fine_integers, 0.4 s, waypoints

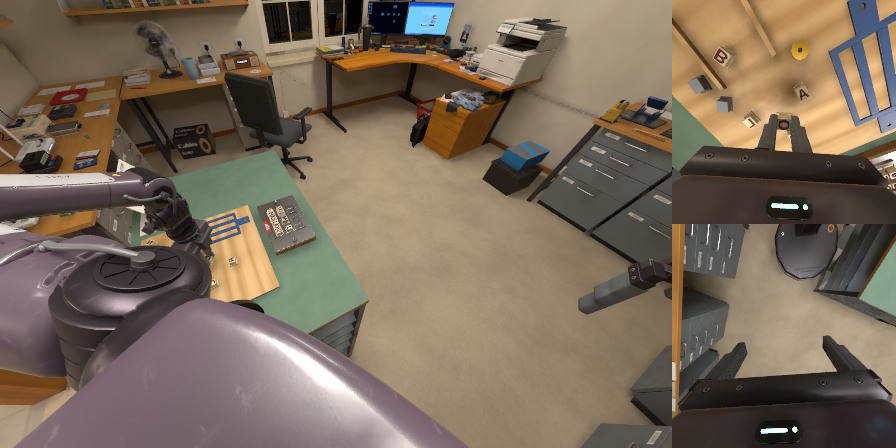R 386 -217 380, 0 0 -100, 0 100 0, 110. L 184 573 70, 1 0 -100, 88 47 1, 18. Base. Head 35 50. Camera 115 46 662, 53 37 -77, 57 -82 0
38563,-21721,38043,-14,-31402,14,11000,18351,57273,7029,16188,26855,92,1796,0,0,0,6120,8727

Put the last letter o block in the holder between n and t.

38730,-21686,38001,-13,-31408,-5,11000,27868,54299,8482,20756,23567,47,1025,-7,-7,0,6105,8727
